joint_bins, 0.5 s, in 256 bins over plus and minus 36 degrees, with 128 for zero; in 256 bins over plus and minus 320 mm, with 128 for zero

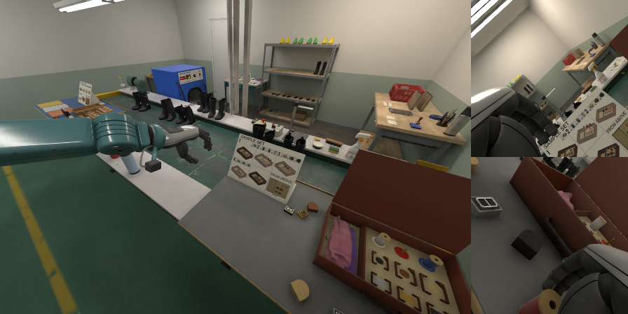R joints 23 75 -131 95 -61 -64 167, 60 -484 42, 3 -1 -100, 97 -23 3, 46, tips 15 18 124, 21 78 125, 4 79 125. L joints 109 53 -110 116 59 -25 45, 500 108 474, 31 -28 -91, -66 62 -42, 41, tips 15 -19 124, 21 -75 125, 4 -75 125. Torso joints 562. Base. Head 0 37. Camera 102 0 762, 80 0 -60, 0 -100 0

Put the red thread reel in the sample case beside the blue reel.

128 128 128 128 128 128 128 92 128 128 128 128 126 128 128 127 128 128 128 128 128 128 128 128 110 128 128 128 128 128 128 128 128 128 128 128 128 128 128 128
